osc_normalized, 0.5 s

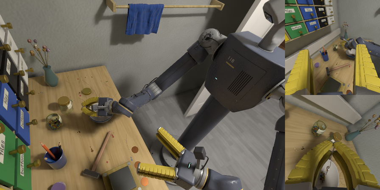R 757 -281 173, 68 -61 -40, -35 -75 55, 0. L 635 106 370, 54 -84 -7, -84 -53 -4, 110. Camera 805 235 824, -42 -54 -73, -87 48 15

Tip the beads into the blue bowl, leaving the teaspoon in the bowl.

[0.544, 0.006, 0.277, -0.080, -0.166, 0.299, 0.99, 0.000, 0.000, 0.000, 0.000, 0.000, 0.000, -1.00]
